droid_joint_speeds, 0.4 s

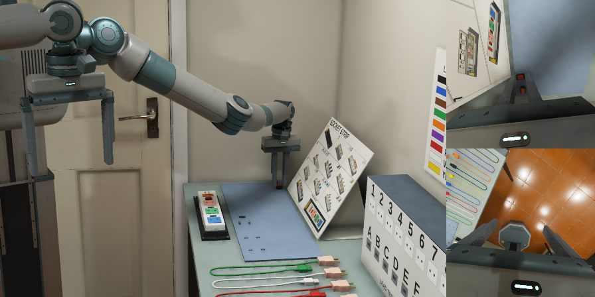R joints 100 16 -87 86 -81 97 -109, 626 -15 434, 0 0 -100, 0 -100 0, 128. L joints 26 53 131 54 -54 -83 40, 0 891 33, 0 0 -100, -31 -95 0, 25. Torso joints 821. Base. Camera 1716 -318 803, -83 47 -30, 49 87 1

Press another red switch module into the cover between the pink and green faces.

[0.00, 0.00, 0.00, 0.00, 0.00, 0.00, 0.00, 0.00, 0.02, -0.01, -0.01, 0.05, 0.01, -0.02, -0.03, 0.92, 0.000, 0.000, 0.000, 0.000]
